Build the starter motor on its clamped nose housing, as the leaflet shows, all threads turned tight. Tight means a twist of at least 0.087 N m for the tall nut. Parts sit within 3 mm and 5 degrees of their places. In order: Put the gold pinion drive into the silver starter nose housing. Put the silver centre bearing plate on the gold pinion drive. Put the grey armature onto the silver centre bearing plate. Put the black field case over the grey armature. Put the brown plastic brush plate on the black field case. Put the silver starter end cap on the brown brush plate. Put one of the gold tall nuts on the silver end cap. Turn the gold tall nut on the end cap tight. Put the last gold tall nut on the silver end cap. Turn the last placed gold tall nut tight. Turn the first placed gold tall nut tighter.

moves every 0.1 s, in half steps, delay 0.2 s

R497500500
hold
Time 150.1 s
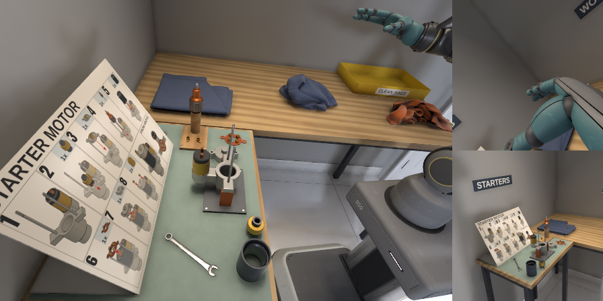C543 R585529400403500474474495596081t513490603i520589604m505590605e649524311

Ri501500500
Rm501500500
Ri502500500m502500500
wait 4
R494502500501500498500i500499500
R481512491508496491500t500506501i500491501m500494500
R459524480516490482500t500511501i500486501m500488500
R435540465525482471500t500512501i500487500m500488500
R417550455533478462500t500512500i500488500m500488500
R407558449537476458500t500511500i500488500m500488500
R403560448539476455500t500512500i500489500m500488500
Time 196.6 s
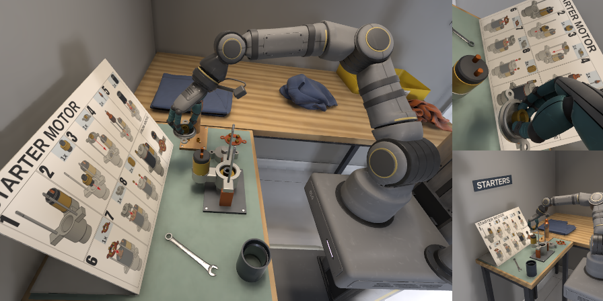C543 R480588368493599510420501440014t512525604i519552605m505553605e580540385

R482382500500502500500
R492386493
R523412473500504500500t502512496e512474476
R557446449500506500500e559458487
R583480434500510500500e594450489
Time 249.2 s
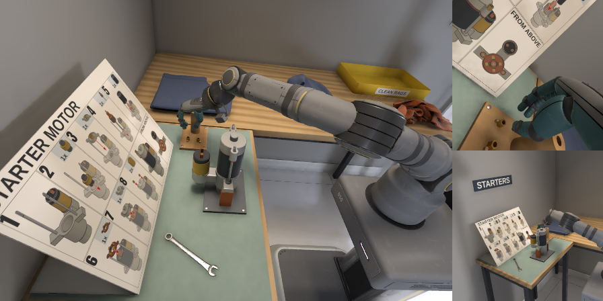C543 R481614393493599512403490521015t513526604i520553606m505553605e564557330

R499516502
R497534500502500501500
R496544502e490526497
R497540500e491526495
R499534502e493524496
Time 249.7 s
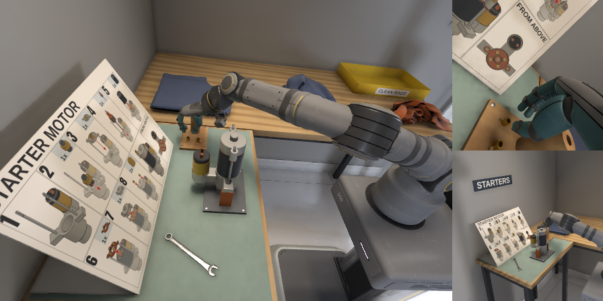C543 R480619393492599513403489521015t513526604i520553606m505553605e563559330

R500528500t500503500i500496500m500498500e494518498
R502518501t500505500i500494500m500495500e496512499
R500510500i500494500
Rt500504500i500494499m500495500
Rt500504500i500493499m500495500
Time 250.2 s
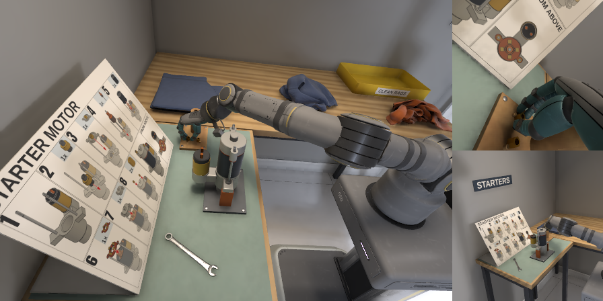C543 R480624394492599513403489521007t513529604i520548606m505549605e562563329

Rt500501500i500498500m500499500
Rt501507498i499497499m500498499
Rt501512495i498495497m500496497
Rt502514495i498493497m500495497
Rm500495497
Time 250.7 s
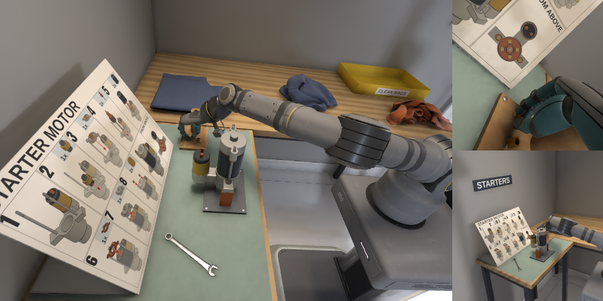C543 R480624393492599513403489521002t513532604i520546606m505547605e562563329

R502498501i498492497m500493497
R501486498
R503468497500498500500
R506444490
R512428484500498500500
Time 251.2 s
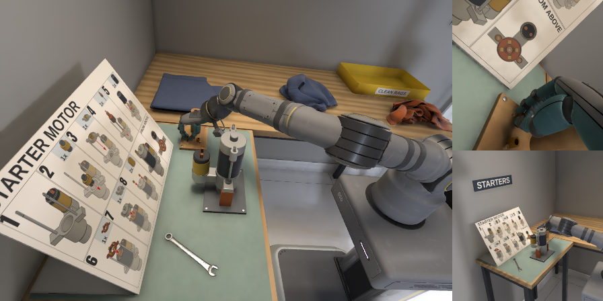C543 R480622393492599513403489521002t513532604i520546605m506547605e562562329

R515406476499498502500
R518390470497496500500
R520378467497496500500
R522376466497496500500
R522376466
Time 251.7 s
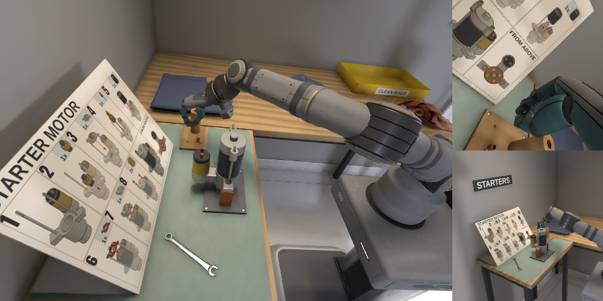C543 R483601387491599512402489518002t513532604i520546605m506547605e568552324

R523380464497496500500
R533400446497494500500
R544424427496490502500e553464453
R557456406494490500500
R562482398494488500500
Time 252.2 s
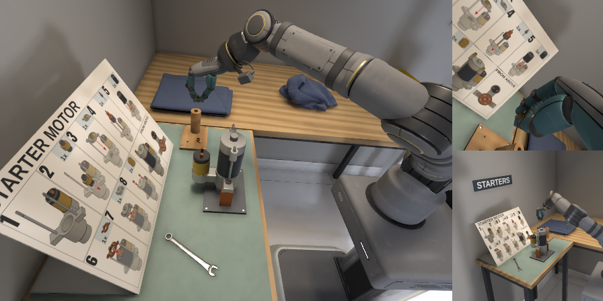C543 R490576376489599509402488514002t513532604i520546605m506547605e578541318

R564498392494488500500
R566506390494488500500e587486433
R564514395493488499500e583496437
R559518403494488500500e578504443
R545518423494490500500e563506457
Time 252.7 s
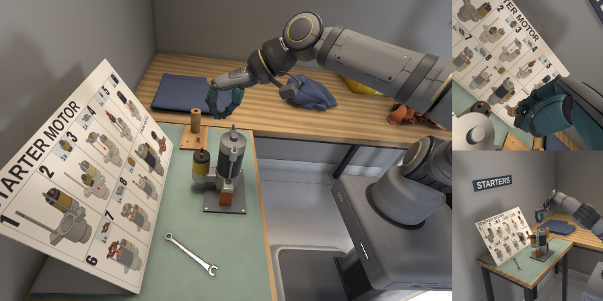C543 R504574351488599504401487506002t513532604i520546605m506547605e597537302

R533514444
R518508470497496500500
hold
hold
hold
